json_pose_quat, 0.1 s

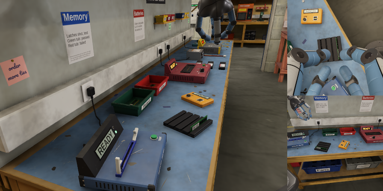R 428 11 391, 27 -41 -87, -74 49 -46, 27, tips 0 -22 147, 22 0 146, 0 22 146, -22 0 146. Camera -101 537 478, 83 -40 -38, -45 -89 -3
{"arm": {"position": [0.428, 0.011, 0.391], "rotation": [0.029, -0.438, 0.862, -0.254], "gripper": 0.027, "thumb": [0.000, -0.022, 0.147], "index": [0.022, 0.000, 0.146], "middle": [0.000, 0.022, 0.146], "ring": [-0.022, 0.000, 0.146]}}

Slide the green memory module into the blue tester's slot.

{"arm": {"position": [0.442, 0.021, 0.363], "rotation": [-0.020, -0.511, 0.815, -0.273], "thumb": [0.000, -0.021, 0.146], "index": [0.021, 0.000, 0.147], "middle": [0.000, 0.021, 0.147], "ring": [-0.021, 0.000, 0.147]}}
